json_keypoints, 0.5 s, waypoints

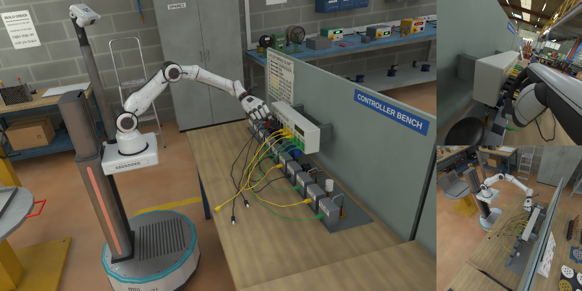R 845 -73 189, 42 -32 -85, 2 -93 36, 2, tips 26 51 154, 26 83 157, 9 64 89, -14 62 79, -32 60 72. Base. Camera 284 -1569 912, 14 87 -47, 97 -22 -11
{"arm": {"points": [794.7, -34.9, 291.7, 844.3, -62.8, 185.5, 844.7, -83.2, 193.3], "thumb": [25.5, 50.5, 154.5], "index": [25.7, 83.0, 156.6], "middle": [9.0, 64.2, 88.5], "ring": [-14.3, 61.6, 79.0], "little": [-31.8, 59.7, 71.6]}, "base": [0.0, 0.0, 0.000]}

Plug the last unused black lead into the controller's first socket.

{"arm": {"points": [800.2, -33.0, 291.3, 849.7, -63.6, 185.9, 849.7, -82.2, 193.2], "thumb": [27.2, 64.5, 147.8], "index": [28.4, 69.2, 148.9], "middle": [9.0, 64.2, 88.9], "ring": [-14.4, 62.0, 77.8], "little": [-31.4, 59.7, 72.0]}, "base": [0.2, 0.0, 0.000]}
